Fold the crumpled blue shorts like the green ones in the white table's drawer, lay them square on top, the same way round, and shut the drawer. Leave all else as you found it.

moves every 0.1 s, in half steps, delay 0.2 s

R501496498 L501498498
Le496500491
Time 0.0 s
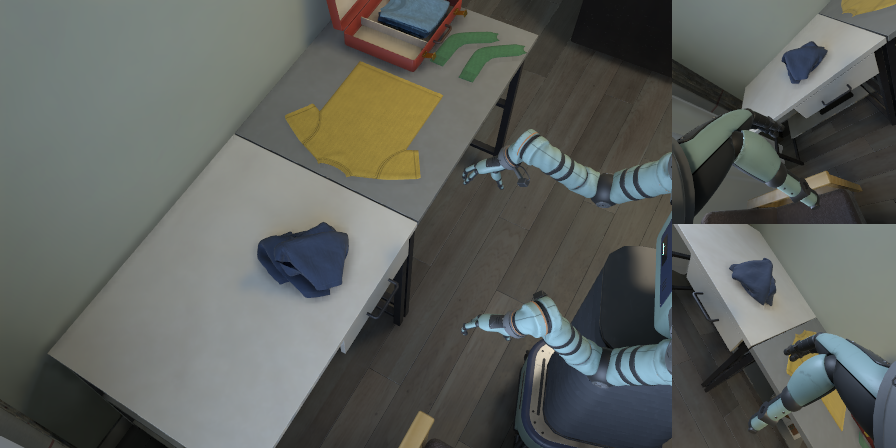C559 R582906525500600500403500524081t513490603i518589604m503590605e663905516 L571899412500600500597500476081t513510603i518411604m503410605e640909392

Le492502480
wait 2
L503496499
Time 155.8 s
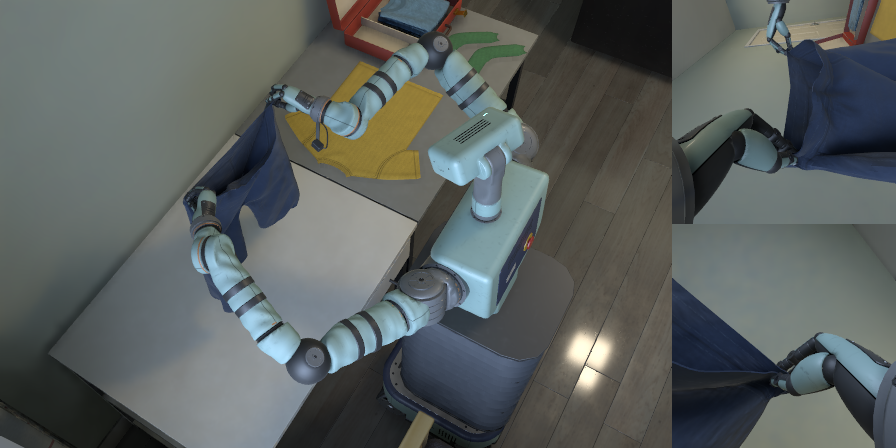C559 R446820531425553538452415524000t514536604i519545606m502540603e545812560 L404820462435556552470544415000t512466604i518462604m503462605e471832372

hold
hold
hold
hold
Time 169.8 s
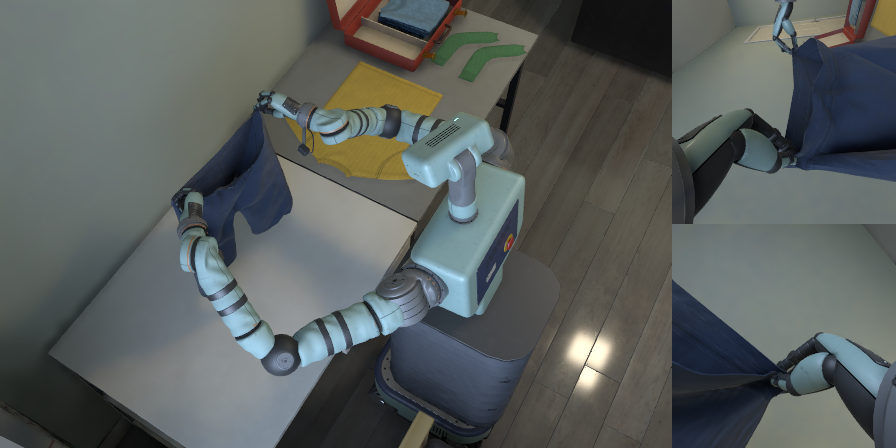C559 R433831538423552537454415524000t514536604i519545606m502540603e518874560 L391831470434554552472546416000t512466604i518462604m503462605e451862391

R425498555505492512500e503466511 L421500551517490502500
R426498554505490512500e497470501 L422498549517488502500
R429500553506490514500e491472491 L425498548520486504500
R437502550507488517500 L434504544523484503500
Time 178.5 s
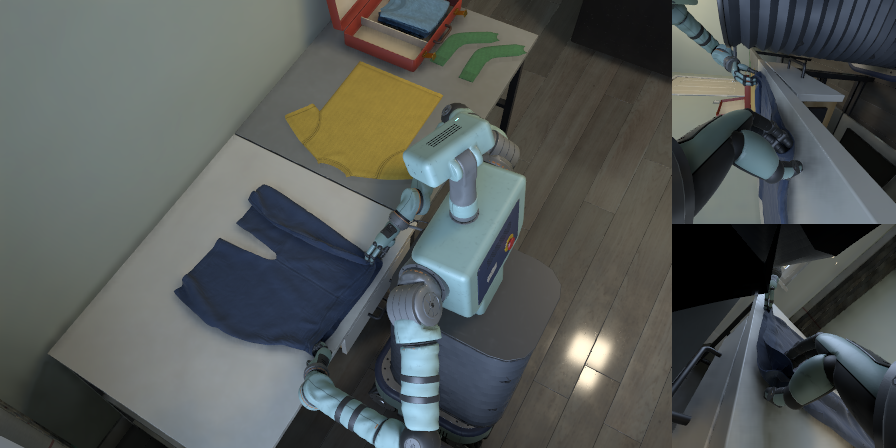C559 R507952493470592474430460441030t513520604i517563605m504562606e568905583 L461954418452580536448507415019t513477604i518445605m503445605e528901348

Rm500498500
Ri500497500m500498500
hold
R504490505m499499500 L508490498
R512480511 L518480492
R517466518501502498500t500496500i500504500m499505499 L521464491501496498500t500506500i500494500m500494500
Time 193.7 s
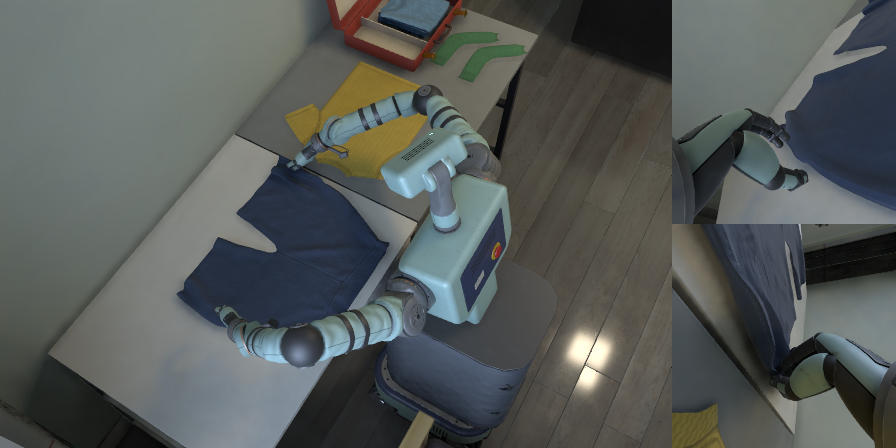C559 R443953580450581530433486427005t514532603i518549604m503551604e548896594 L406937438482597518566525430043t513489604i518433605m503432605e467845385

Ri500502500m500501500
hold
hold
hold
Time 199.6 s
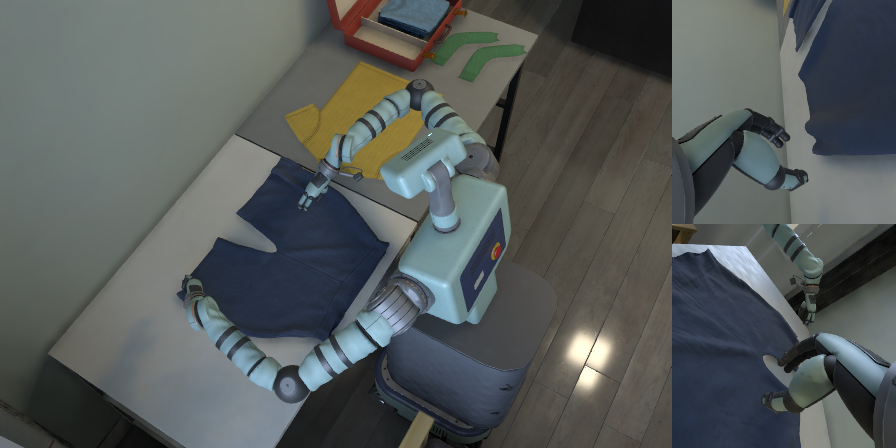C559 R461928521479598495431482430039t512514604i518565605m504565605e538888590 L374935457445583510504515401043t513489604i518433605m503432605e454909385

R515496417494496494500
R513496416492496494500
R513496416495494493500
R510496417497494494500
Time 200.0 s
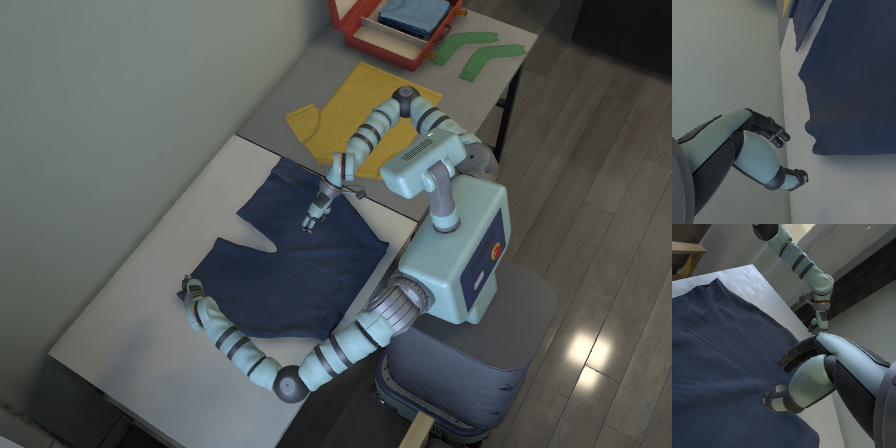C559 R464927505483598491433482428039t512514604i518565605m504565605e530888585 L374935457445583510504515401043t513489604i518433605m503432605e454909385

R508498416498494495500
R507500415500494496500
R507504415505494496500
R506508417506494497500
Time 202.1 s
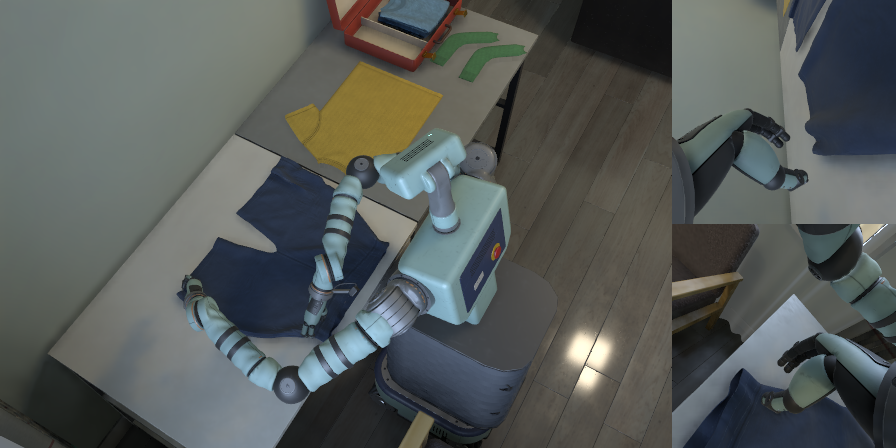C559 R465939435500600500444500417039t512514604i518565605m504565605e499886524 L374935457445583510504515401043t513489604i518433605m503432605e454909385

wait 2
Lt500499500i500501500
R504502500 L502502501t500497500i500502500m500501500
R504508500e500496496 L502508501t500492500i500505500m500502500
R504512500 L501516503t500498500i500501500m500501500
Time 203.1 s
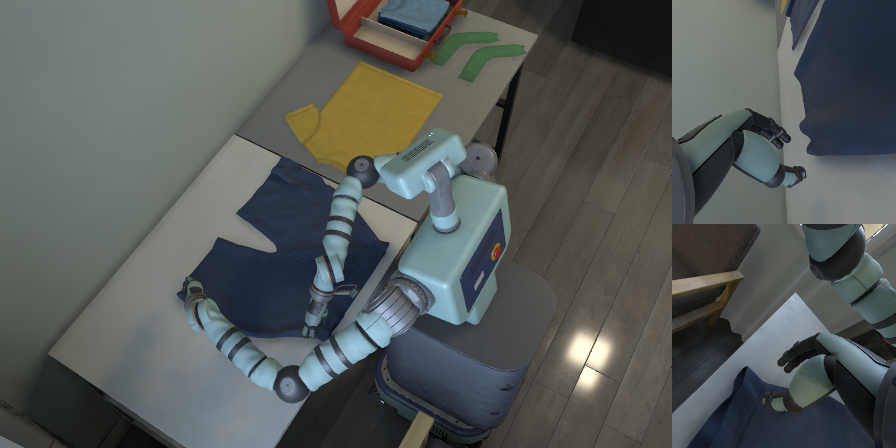C559 R465943435500600500444500417039t512514604i518565605m504565605e500887524 L373940457445583510504515401038t513486604i518435605m503434605e454912387

R505518498 L501524503
R505520498 L501524503
R507518499 L501524503
R507518499 L501524503
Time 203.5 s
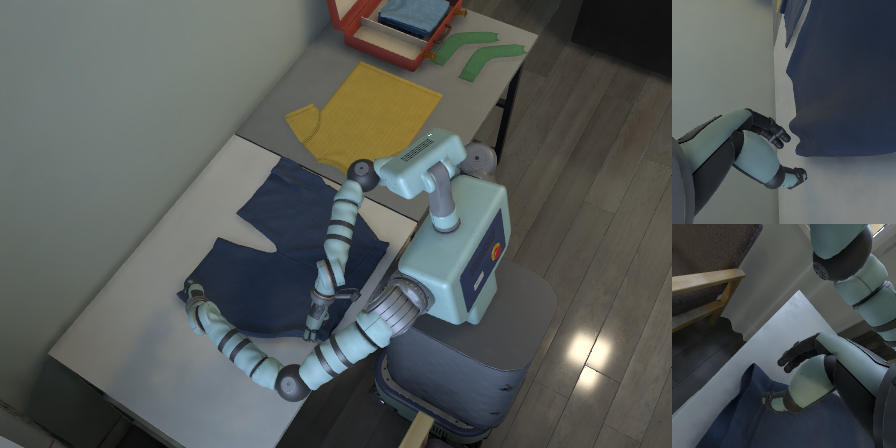C559 R465948434500600500444500417039t512514604i518565605m504565605e500891523 L372946458445583510504515401039t512486604i518435605m503434605e455916388

R505518498 L500522504
R505514498 L501518503
R504508500 L502510501
L504504502
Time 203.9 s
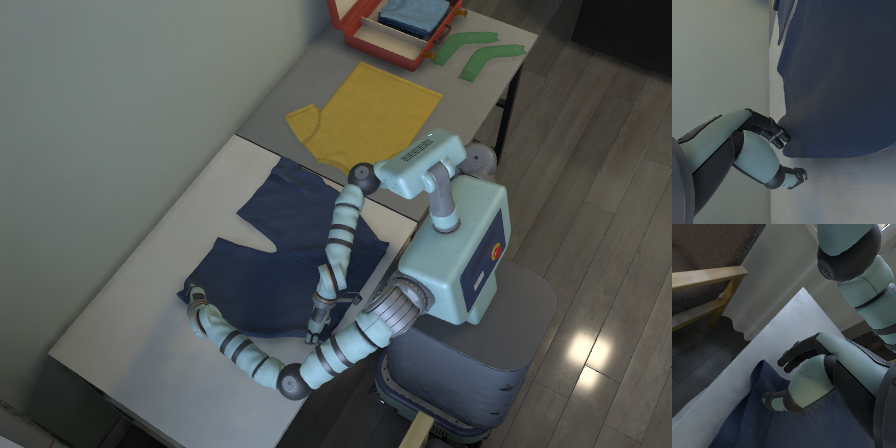C559 R466953434500600500444500417039t512514604i518565605m504565605e500893522 L372952459445583510504515401039t512486604i518435605m503434605e455918390

L504498502
hold
hold
hold
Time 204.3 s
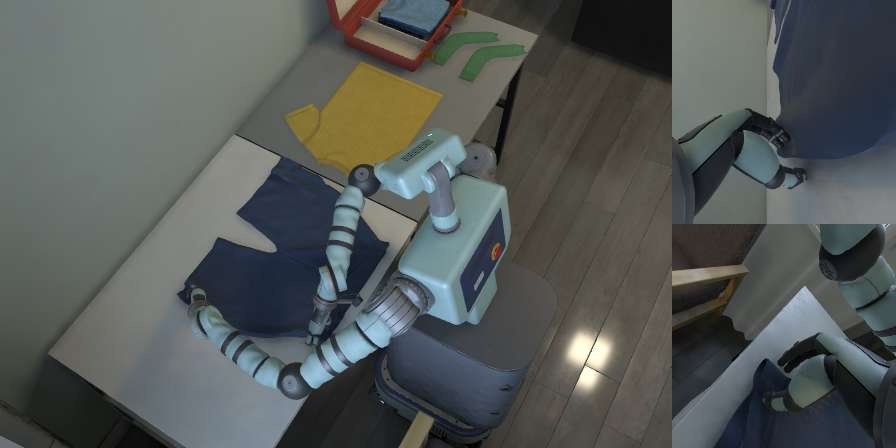C559 R466954434500600500444500417039t512514604i518565605m504565605e500894522 L372954459445583510504515401039t512486604i518435605m503434605e455919391

hold
hold
L502494501
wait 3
R502498501
R502500501 L502498501
hold
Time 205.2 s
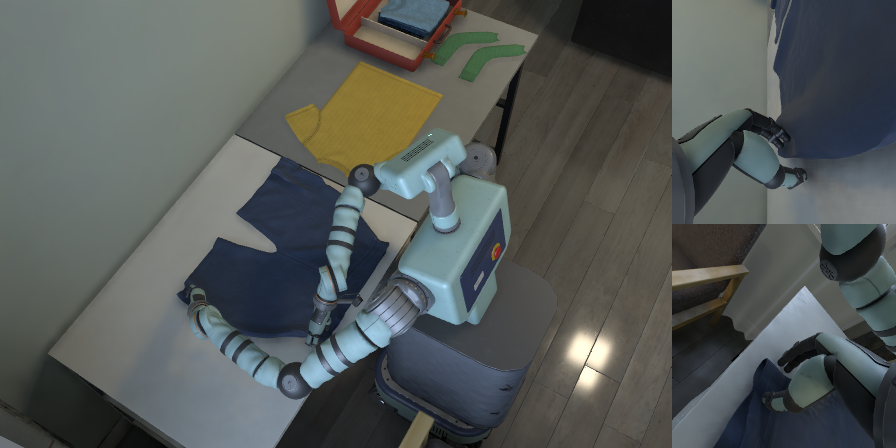C559 R466954434500600500444500417039t512514604i518565605m504565605e500894522 L372953459445583510504515401039t512486604i518435605m503434605e455919391

R504498500 L502498501
Rt500502500 L502498501t500499500i500501500m500502500
Rt501509499i500495499m500497499 Lt501492499i500506499
Rt500503500i500498500m500498500 Lt502480496i500513498m500506499
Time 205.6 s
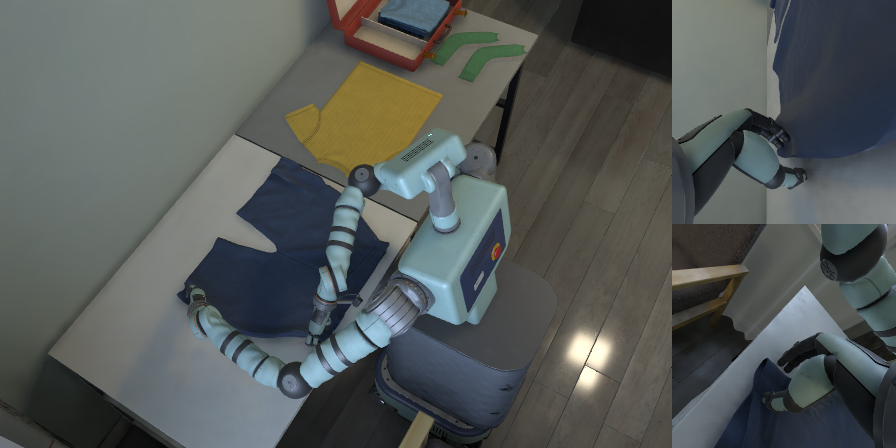C559 R466954434500600500444500417039t512514604i518565605m504565605e500894522 L371954459445583510504515401039t512486604i518435605m503435605e455919391

Rt500505500i500497500m500498500 Lt503470491i499520495m500510497
R502498501t501513497i500491498m500495499 L502496501t502478493i499515496m500510498
Rt500501500i500499500m500499500 L502498501t499514503i500491502m500498501
R504500502t500495501m500499501 L502498501t498523505i501486503
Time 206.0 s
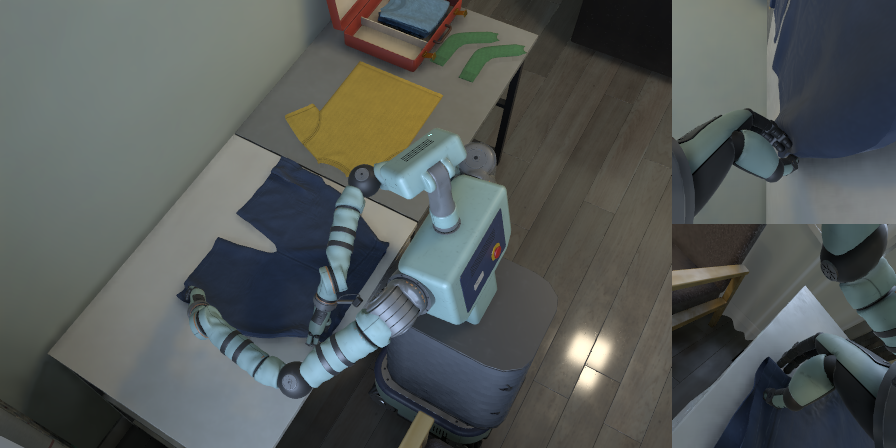C559 R466954434500600500444500417026t513522604i518559605m504562605e500894522 L371954459445583510504515401003t515463599i517451602m503444603e455919391

Rm500501501 Lt498522505i501487503
R503500499 Lt499509502i500496501
Rt500496500 Lt500504501
Rt500499500i500499500m500498499 L500500500t501496500i500502499
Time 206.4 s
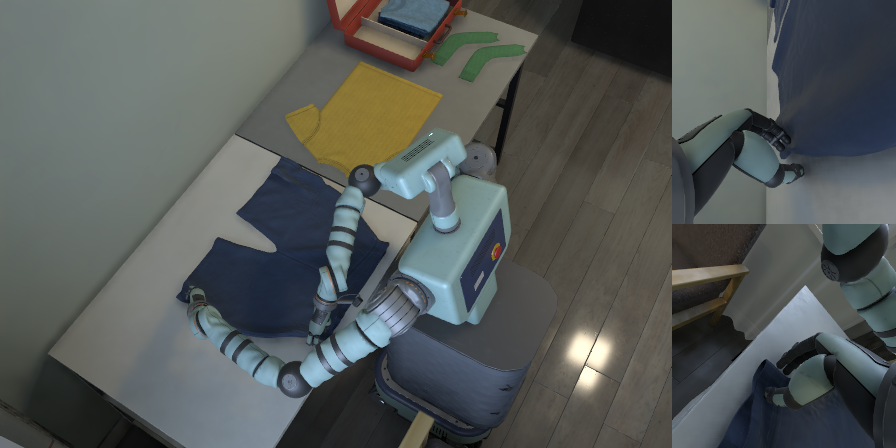C559 R466955434500600500444500417030t513519604i518561605m504562606e500894522 L371954459445583510504515401033t512483605i518437606m503439605e455919392

Rt501507499i500496499m500497499 Lt501490499i500505499m500501500
Rt500501500i500499500m500498500 Lt502483496i500510498m500504499
Rt500504500i500498500m500499500 Lt504477492i500514496m500507498
Rt501514496i500491498m500495498 Lt503481493i500512496m500507498
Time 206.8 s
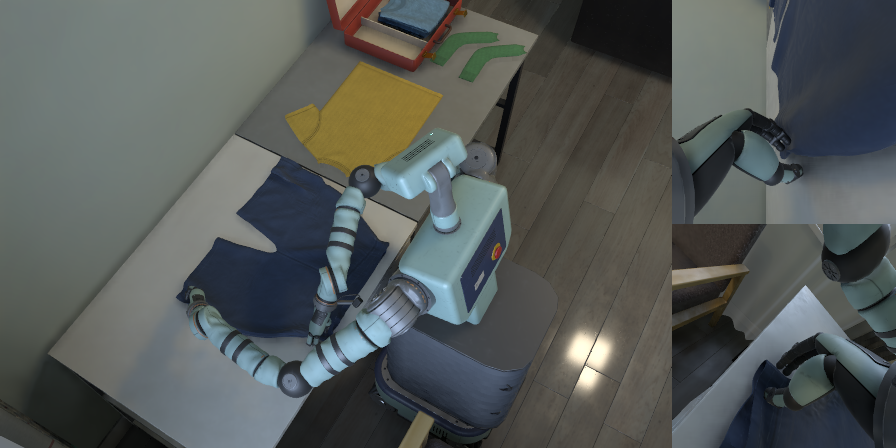C559 R466955434500600500444500417025t513521604i518559605m504559605e500894522 L371955459445583510504514401020t512475604i518443605m503440605e455919392

Rt500499500i500500501m499500500 L503496499t500512503i500494502m500500501
Rt500505499i500497500m500497500 L502498501t499519505i500490503
R504498502t501508498i500495499m500496500 L502498501t499519505i500489503
Rt501507498i500494498 L502500501t500510502i500493502
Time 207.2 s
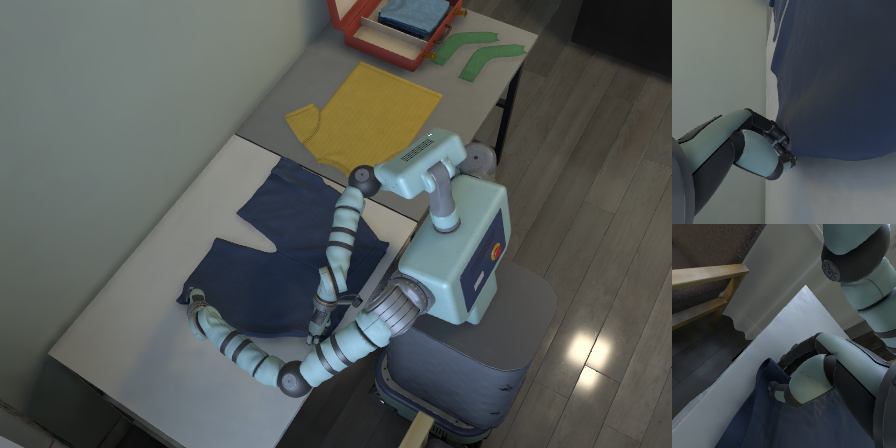C559 R466955434500600500444500417018t513526603i518556605m503557605e500894522 L371955459445583510504515401015t513472603i518445605m503444604e455920392

R502500501t500503500i500498500m500498500 L500502500i500498501
Rt500498501 Lt501506501i500502499
Rt499496502i500502501 Li500503499
Lt502506501
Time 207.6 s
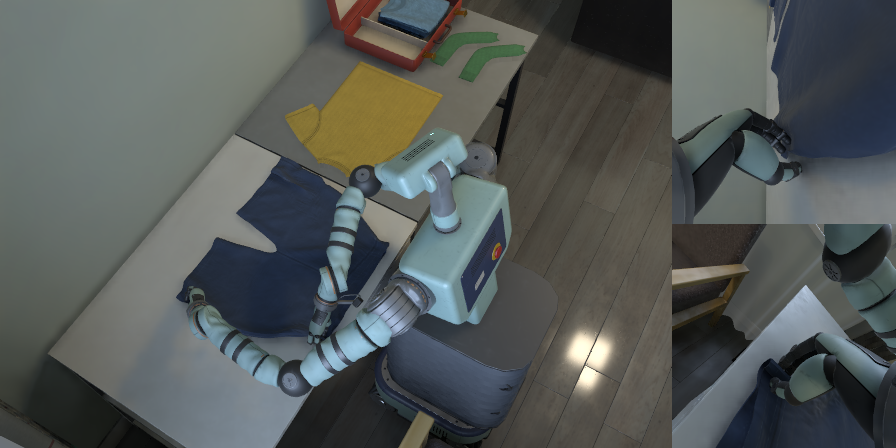C559 R467955434500600500444500417009t513531602i518552604m503554604e500895522 L371954459445583510504515401023t511478604i518441605m503443605e455920392

R502500501t499496502 Li500501500
Ri500501500 Li500501500
Rt500496501 Lt503506502
Rt500499500i500498500m500499500 Lt502498501i500505500m500504500
Rt500502500i500497500m500498500 Lt502493499i500505499m500502500
Rt500503500i500496499 Lt503481494i500513496m500506498
Rm500498500 Lt505473490i499517494m500509497
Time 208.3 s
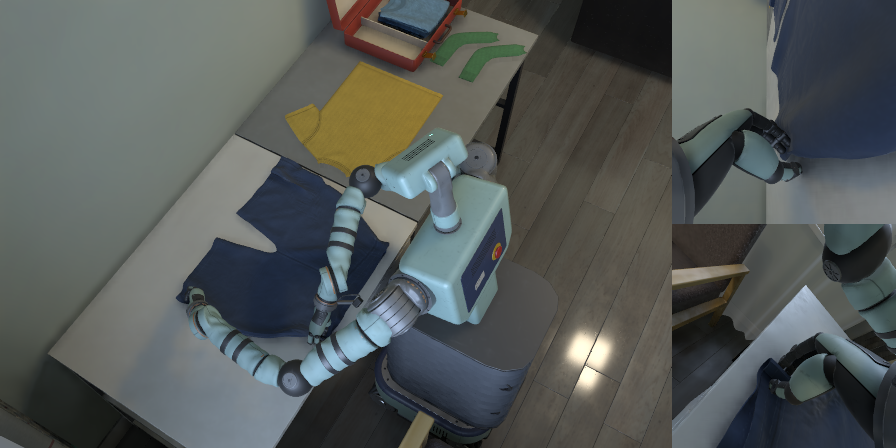C559 R467955434500600500444500417009t513531603i518552605m503553604e500895522 L371954459445583510504514401019t511477604i518445605m503445605e455920392

Rt501510497i500493498m500495499 Lt504480491
Rt502518491i499487495m500492497 Lt503481490i499514494m501508497
Rt502519491i499487495m500492497 Lt503480489i500515493
Rt502517492i499489495m500495498 L502500501t504481490i501515494m500506498
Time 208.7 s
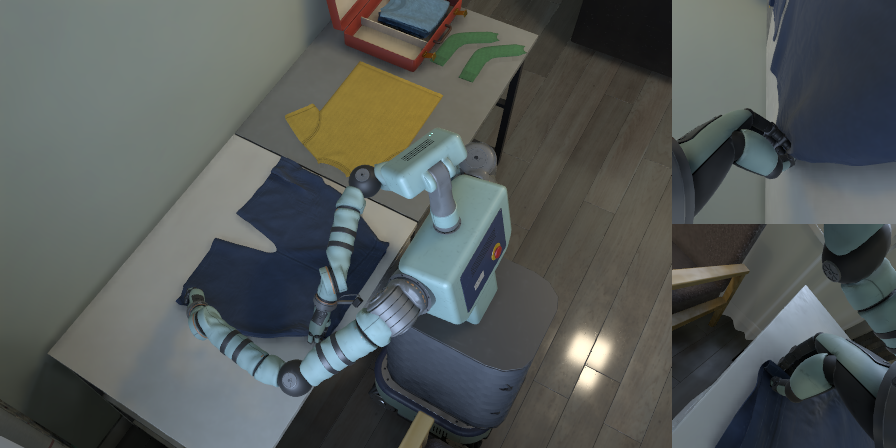C559 R466955434500600500444500417001t513534602i518548604m503549604e500895522 L370955459445583510504515401000t513464601i516452603m503451603e455920392

R502498501t502515493i500489496 Lt504482491
Rt502513495i500490497m501496499 Lt503484493i500513495
R502500501t502510496i500492497m501497499 Lt502487495i500511496m500505499
Rt501508497i500493498 Lt502490496i500509497m501503499
Rt501506499i500495499m500498500 Lt501492498i500508498m501503500
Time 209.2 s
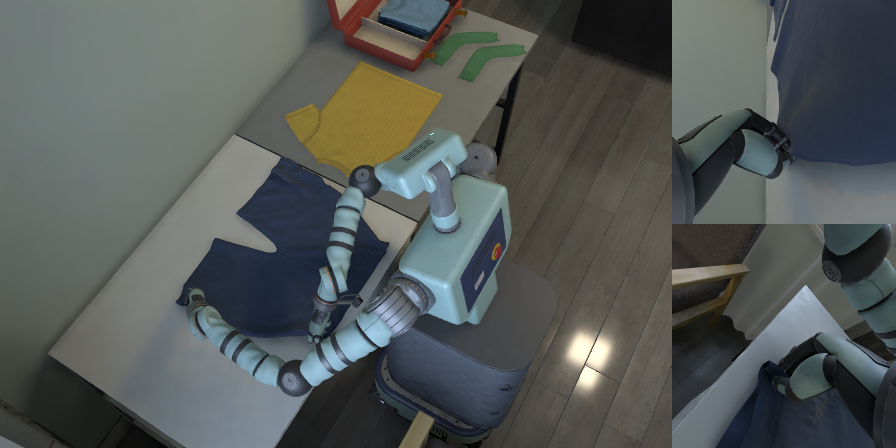C559 R466955434500600500444500417000t513535602i517548604m504547604e500895522 L370955459445583510504515401000t513464602i517453604m503453603e455920392

Rt501504499i500496499m500499500 L502504501t501496499i499505499m500502500
R502502501t501512496i500491497m500496499 Lt501487495i499510496m500505498
R502502501t503522488i499484492m500491496 Lt503477488i499517492m500509496
Rt504526486i499481491m500490496 Lt504475486i499519491m501509495
Rt504526485 Lt504475486
hold
Rt505526485i500481490m501491495 Lt504474485i499520490m500509496
hold
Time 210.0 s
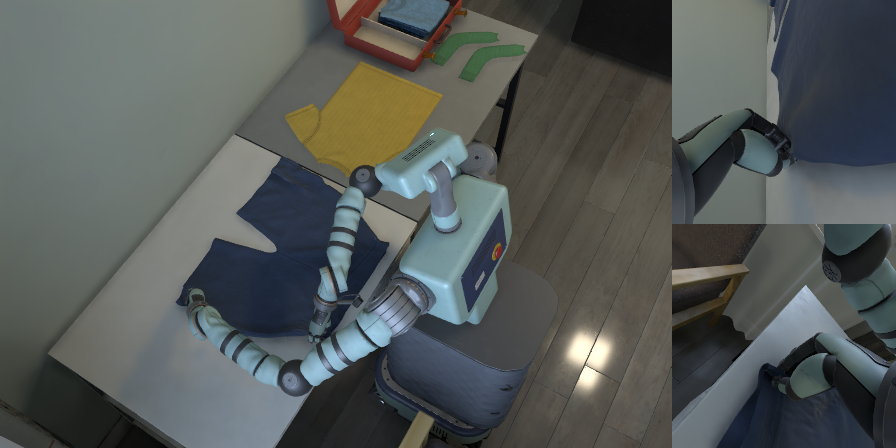C559 R467955434500600500444500417000t513536603i517547604m503546604e500895522 L370955459445583511504515401000t513464603i517454604m505455604e455920393

R502496501 L502496501
R504486502500498500500t504526485e497484501 L504482502
R504474505e495466504 L505462507500502500500
R508460506i498481491e496458507 L508442511
R510454510499498502500e496456512 L513432514501502498500t504473485
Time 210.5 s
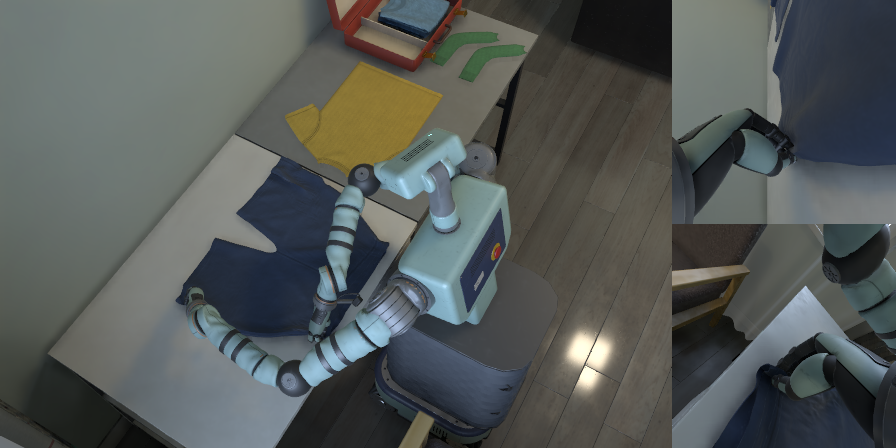C559 R466953434500600500445500416000t513536602i518547604m503546604e500891522 L370951460445583511503515401000t513464603i517454605m504457603e454918392

R511454513e499458515 L515432519
R512456516497498501500m501491496e499468520 L516438525503502499500i499520490
R513458518 L519438528i499521490m500507497
R514462521497496501500 L522444535504504500500
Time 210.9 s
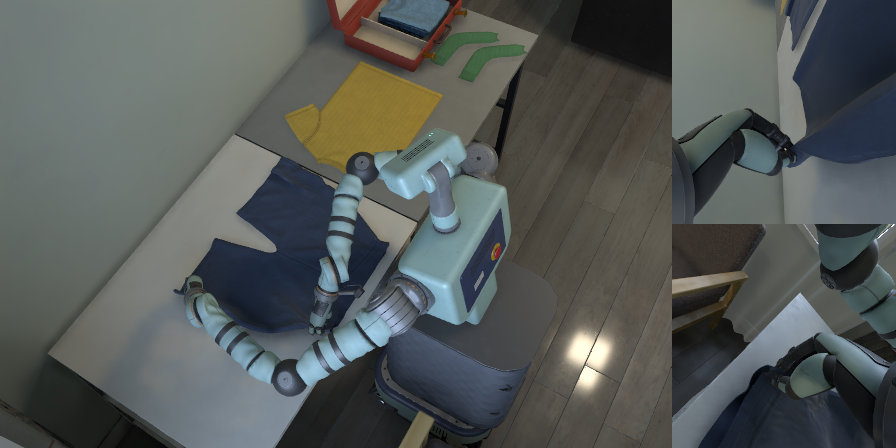C559 R468943437499600499446498416000t513536602i519546604m504546604e499881526 L373937464446583512502516401000t513464603i517453605m504457603e452912391

R515462524m500491495 L525446538505504498500
R518466526497498501500t503526485 L528450542505504498500t504472484i499521489
R520468526497498501500 L529452543m500507496
R521472529497496501500 L530458546504502500500
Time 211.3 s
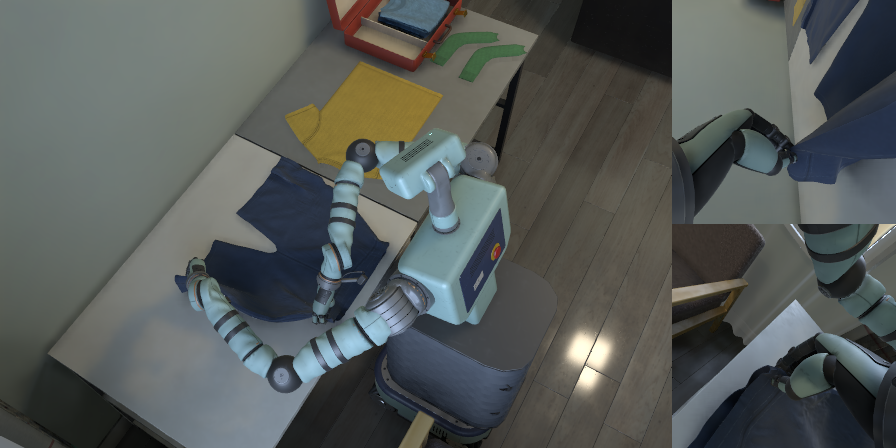C559 R471935442498600497448496415000t514536602i519546604m505545604e500876533 L378926472447583516500519402000t513464603i517454605m505458603e449908392

R520474531 L531462548505504498500m499507496
R520476531497496501500 L532466551505504498500
R522476532497496501500 L532468551507504499500i498521489
R522478535497496501500 L534470552507506499500i498522489
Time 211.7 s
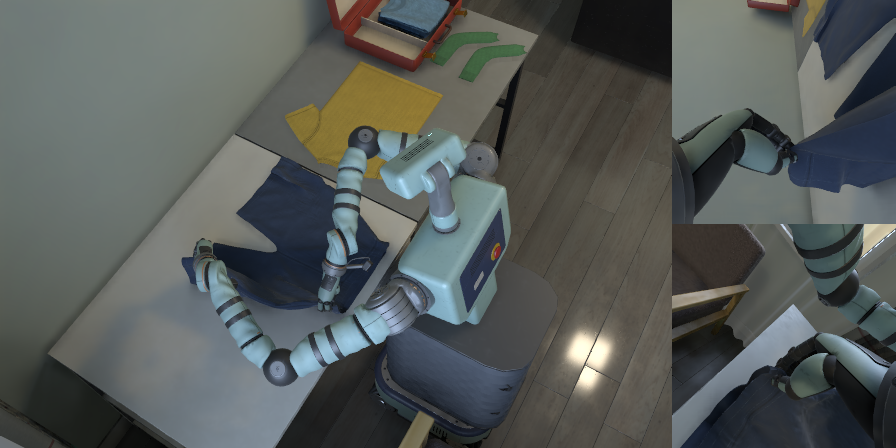C559 R475930448497600495450494413000t514536602i519546604m505545604e502873542 L384918483448583520498522402000t513464603i518454605m504461602e447905396

R522478535497496501500 L535470550505506498500
R523480533497496501500 L535472553505504498500
R523482533497496501500 L535474553507504499500
R522484535497496501500 L534478555507504499500t505473484
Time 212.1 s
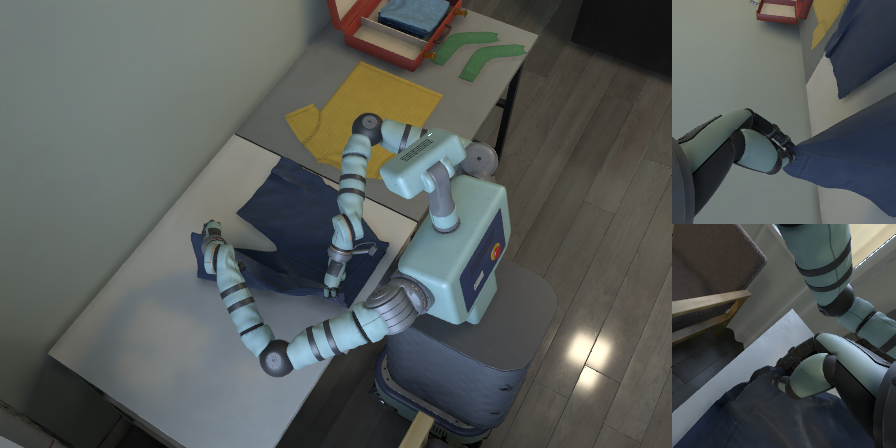C559 R479926456496600492453492412000t513536602i519546604m505545604e505871551 L391913495450583525495527404000t512463603i518454605m503463601e445905402

R522484535497496501500 L534480555507504499500
R522486535497496501500 L536482556505504498500
R522490535497496501500 L536484556505504498500
R522492535497496501500 L536488556507504499500
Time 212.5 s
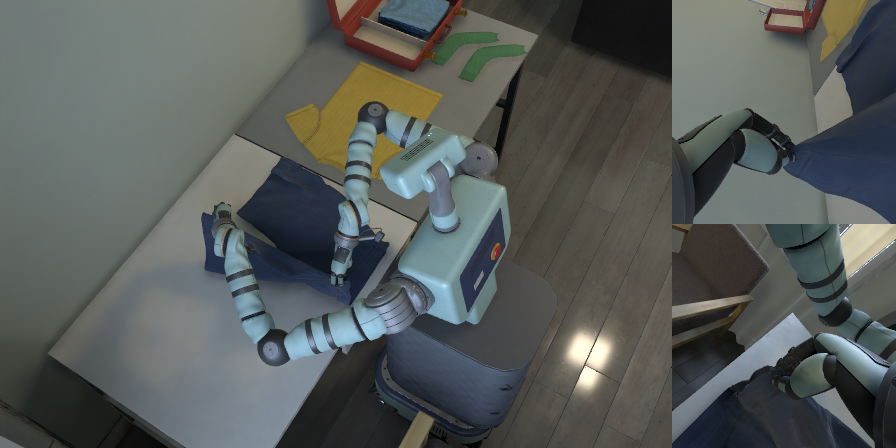C559 R483923462496599490455489411000t513536602i519546604m505545604e508871557 L397909505451582530493531405000t512462603i518454606m503463601e443905407

R524494536497496501500 L538492556507504499500
R519496528497496501500 L529494543505504498500
L516496520
hold
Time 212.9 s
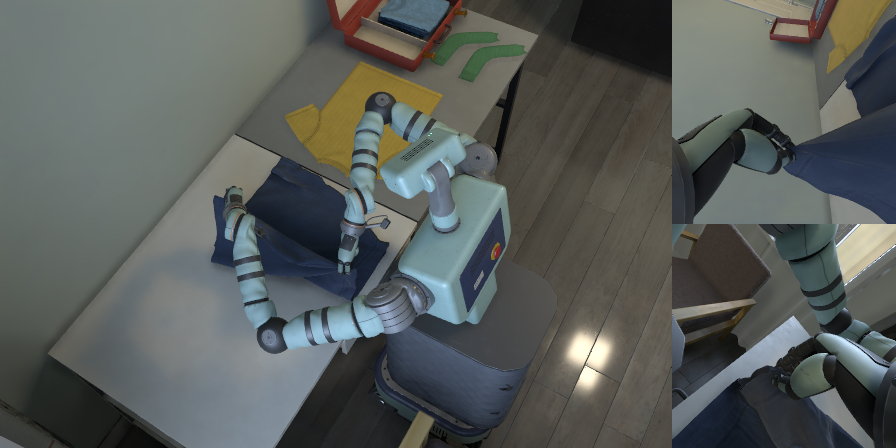C559 R487922470495599487459486410000t513536602i519546604m505545604e514871568 L405907518453581536490535407000t512462603i518454606m503463601e442907417

hold
R503498499 L501496498
hold
hold
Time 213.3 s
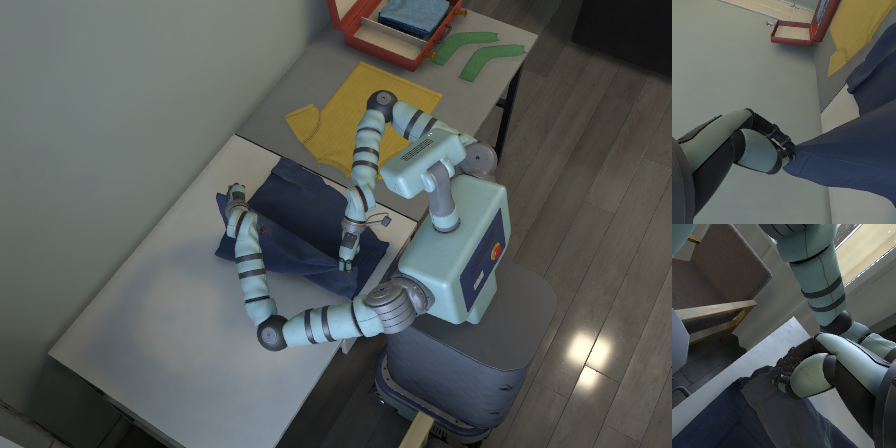C559 R488922470496599487459487410000t513536602i519546604m505545604e514871568 L405907519453581536490536407000t512462603i518454606m503463601e442907417

R504498502
hold
hold
hold
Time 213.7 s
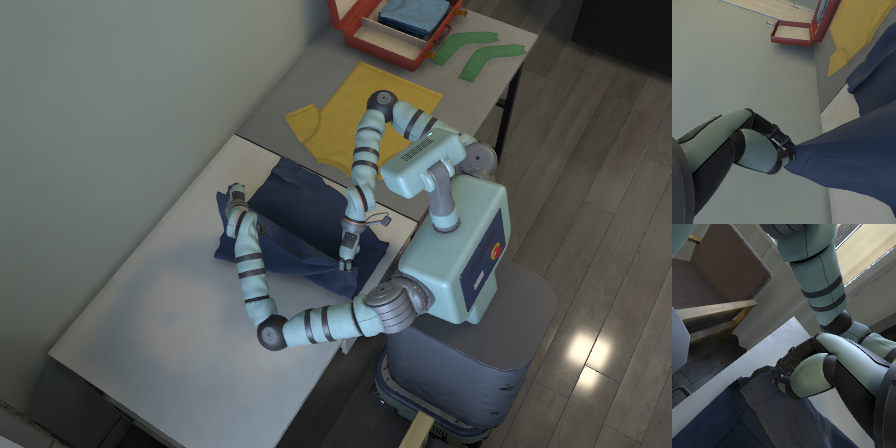C559 R488922471496599487459487410000t513536602i519546604m505545604e514872568 L405907519453581536490536407000t512462603i518454606m503463601e442907417

hold
hold
R512498516499498502500 L518498526502502501500
R522500530496496503500 L533500549504504500500
R525500538496496503500 L537502558505504498500
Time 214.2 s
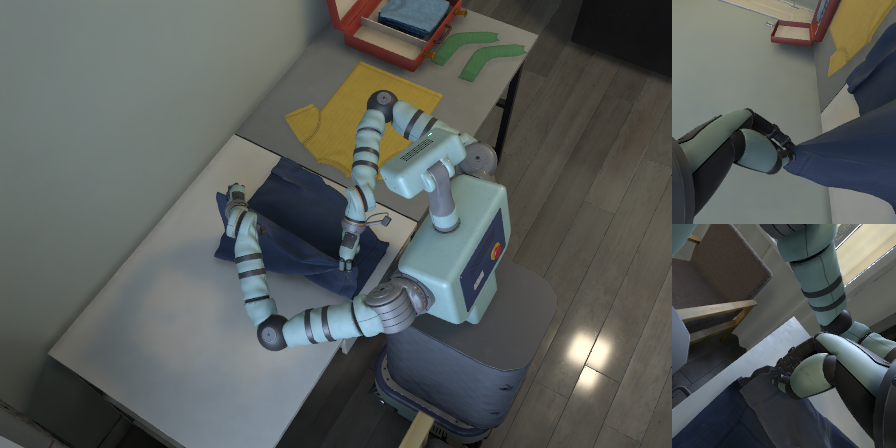C559 R488922471495599487459487410000t513536602i519546604m505545604e515872570 L405907519453581536490536407000t512462603i518454606m503463601e442907419

R525502538497496501500 L537504558507504499500
R523504533497496501500 L537508554507504499500
R523504533497496501500 L537510554505504498500
R523504533497496501500 L537510554505504498500
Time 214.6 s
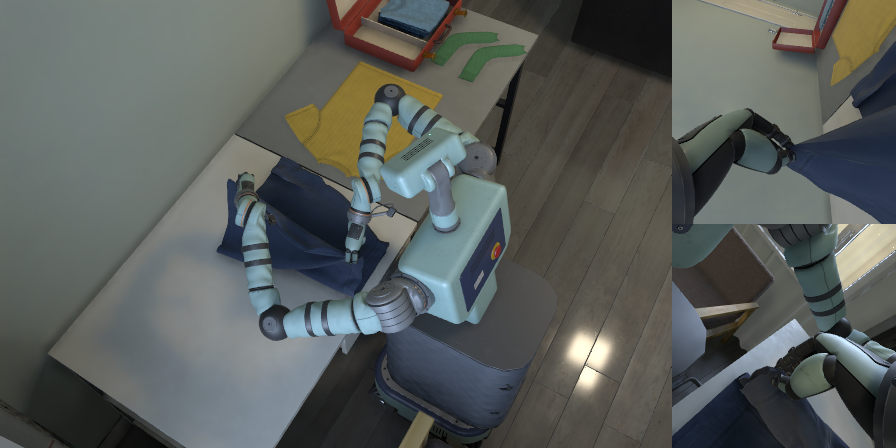C559 R493923479494599485462484409000t513536602i519546604m505545604e522874578 L413909532455579541487540409000t512462603i518454606m503463601e443910428

R522506535497496501500 L537512554506504501500
R522508535497496501500 L534514555507504499500
R522510532496496503500 L535516553507504499500
R522510532496496503500 L535518550507504499500
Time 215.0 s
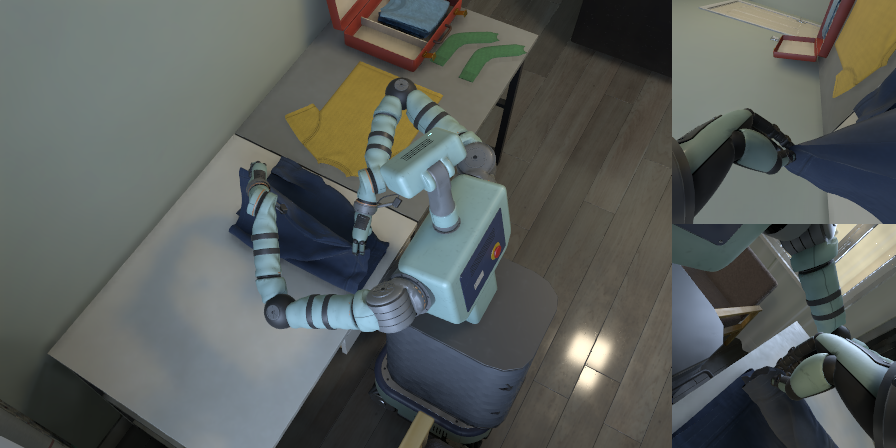C559 R497925487494598482465481408000t513536602i519546604m505545604e531877585 L420912545457578546485544411000t512462603i518454606m503463601e446914438

R522512532497496501500 L533520549507504499500
R520516531498496499500 L531526548505504498500
R519520528497496501500 L530532546505504498500
R518522526 L529536543
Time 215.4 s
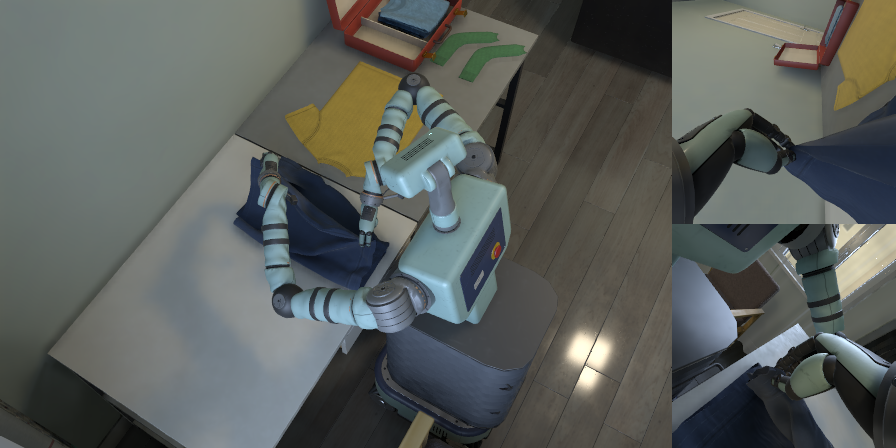C559 R501927493493598479468478408000t513536602i519545604m505545604e538879590 L427917555459576550483548414000t512462603i518454606m503463601e449917445

R516526525500496500500 L528540540504502500500
R516530522499496502500 L526544536504504500500
R515532519497498501500 L522548530505504498500
R512534516498498499500 L520552526
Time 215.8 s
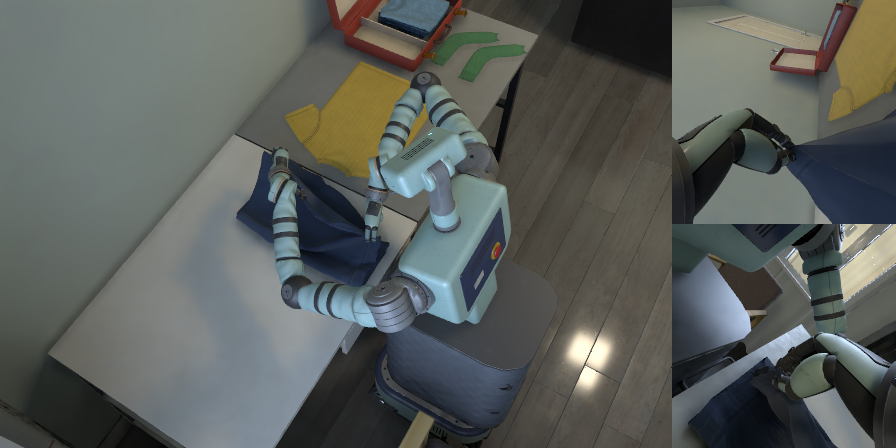C559 R504933500493597478470477407000t513536602i519545604m505545604e546884594 L433925565461575554481551416000t512462603i518454606m503463601e455922452

R510536512500498500500 L516556520504502500500
R509538509 L512558516
R505538507500498500500 L510556512
R504530505 L508546506
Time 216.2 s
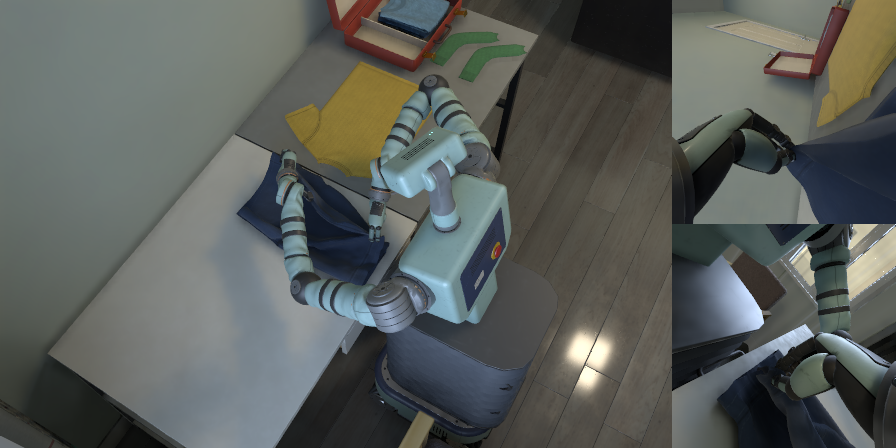C559 R507942504493597476472475407000t513536602i519545604m505545604e553891596 L437939573463573557480554418000t512462603i518454606m503463601e461927457

R504522500 L504534500
R502510496 L504516497
hold
R501498498499500502500 L502496496
